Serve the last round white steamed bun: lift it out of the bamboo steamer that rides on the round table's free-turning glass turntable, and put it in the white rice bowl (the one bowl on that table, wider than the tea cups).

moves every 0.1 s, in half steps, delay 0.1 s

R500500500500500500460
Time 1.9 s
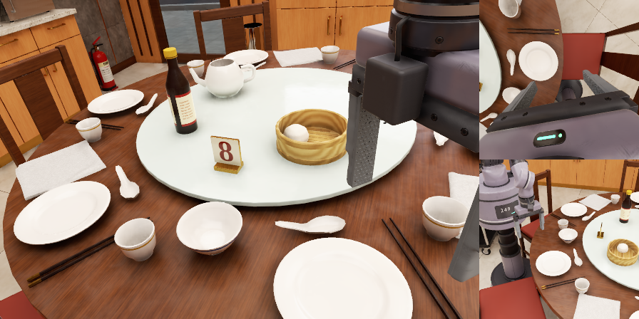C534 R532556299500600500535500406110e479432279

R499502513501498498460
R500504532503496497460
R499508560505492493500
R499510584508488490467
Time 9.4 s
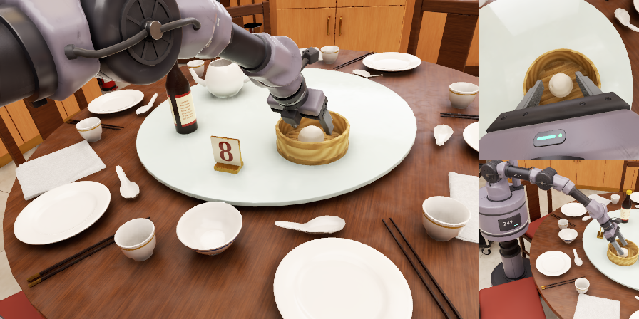C534 R536603425535578552583500444076e471517330

R500526500
R500524500
R500522500
hold
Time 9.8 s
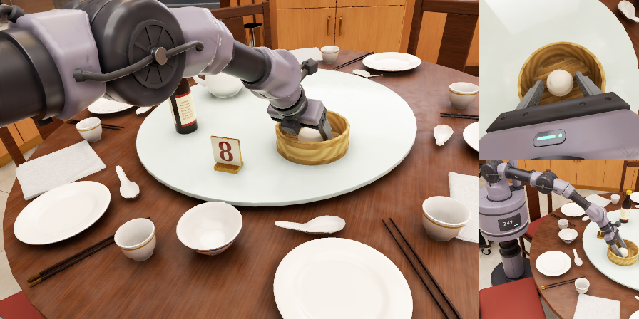C534 R536608425535578551583500443076e471522330

R500504500
hold
R500500500500500500474
hold
hold
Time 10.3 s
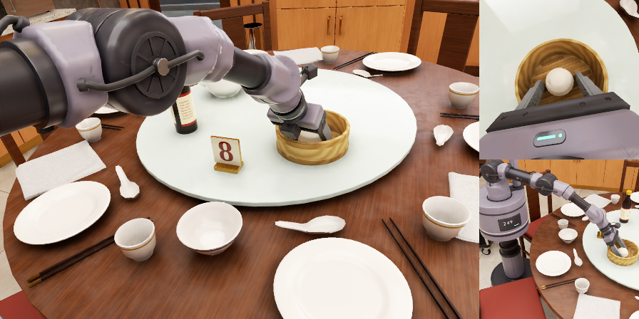C534 R536610425535578552583500444076e471524330

hold
hold
hold
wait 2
R498480499
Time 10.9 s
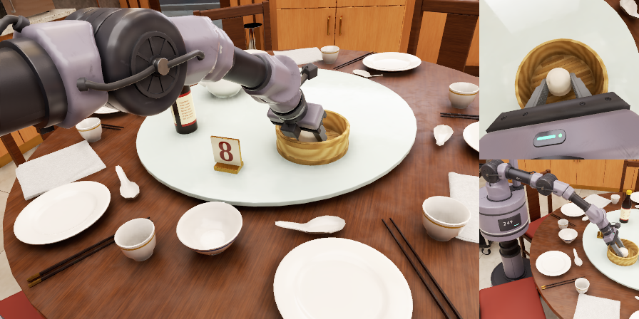C534 R536610425535578552583500444051e471524330

R498460499
R495442496
R494432493
R490432487497500501500
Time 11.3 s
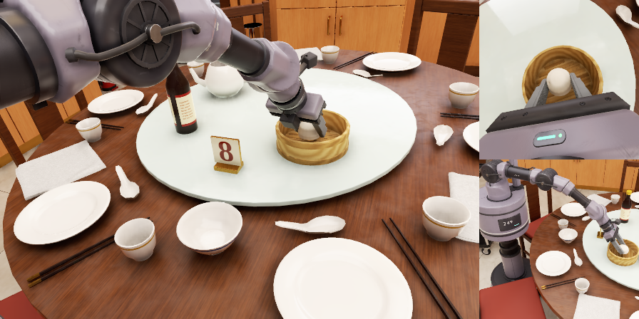C534 R535602425535578552582500443051e471515330

R484440480495500502500
R472454469491498505500
R457470452488498508500
R443488435485498511500
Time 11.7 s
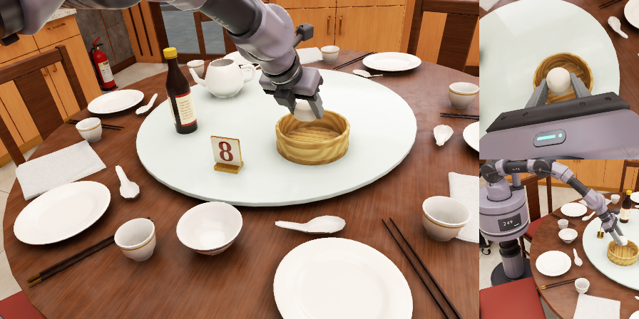C534 R532589420534580550583500444051e469497328

R433500422482496512500
R428506418479496513500
R427506415478496512500
R425506415478496512500
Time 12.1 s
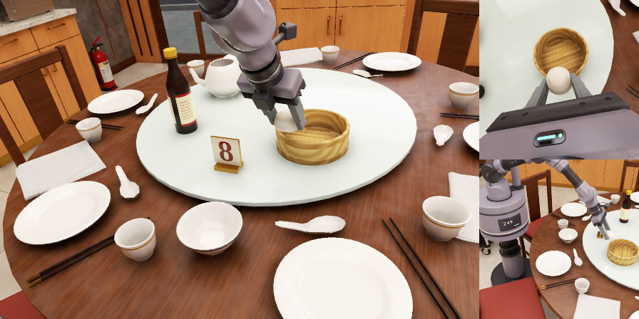C534 R518588404527587541584500446051e465480323

R426506413479496515500
R428506413479496515500
R427506415477498514500
R425508415477498514500
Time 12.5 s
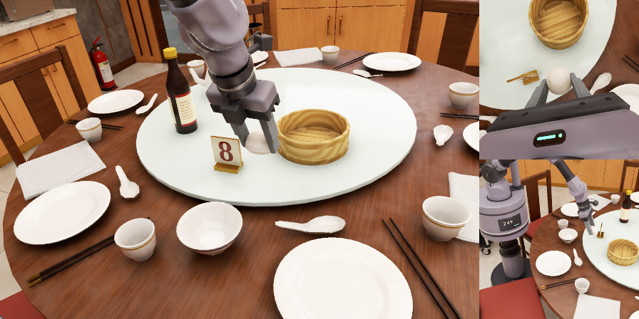C534 R502589385518594528586500448051e460468318

R427514415479496513500
R438522426483496510500
R446532438486498507500
R454542448491498507500
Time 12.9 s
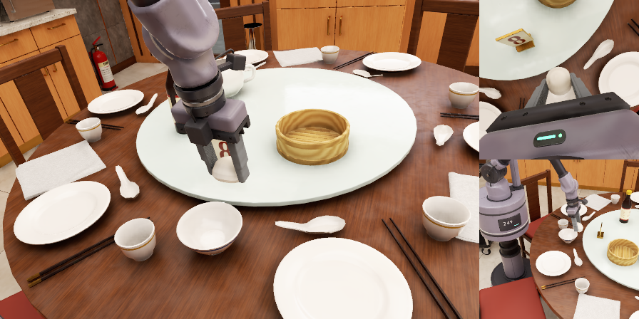C534 R487592368510598516587500450051e456462315

R464544457493498506500
R474538468
R482530480
R491518490
